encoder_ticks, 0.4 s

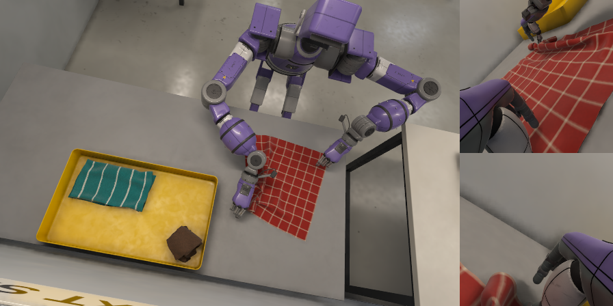R joints 115 27 -92 80 23 -62 83, 739 -114 822, 38 -6 -92, 91 -16 38, 15, tips 15 27 124, 15 70 125, 6 43 74, -10 40 66. L joints 124 83 -103 136 56 -40 34, 444 201 819, 12 -7 -99, -83 54 -14, 25, tips 15 -19 124, 15 -75 125, 7 -44 75, -10 -40 66. Torso joints 290. Base. Camera 939 -240 1882, -38 4 -93, -20 97 12
3355,2361,1004,2956,2307,1337,2993,15,15,27,124,15,70,125,6,43,74,-10,40,66,3457,2989,878,3599,2687,1593,2432,25,15,-19,124,15,-75,125,7,-44,75,-10,-40,66,290,0,0,2048

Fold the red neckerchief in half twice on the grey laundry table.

3345,2283,1018,2742,2320,1457,2926,23,14,18,125,15,70,125,6,43,74,-10,41,66,3450,2989,872,3594,2676,1603,2436,33,16,-11,125,15,-74,125,7,-44,75,-10,-40,66,290,0,0,2048
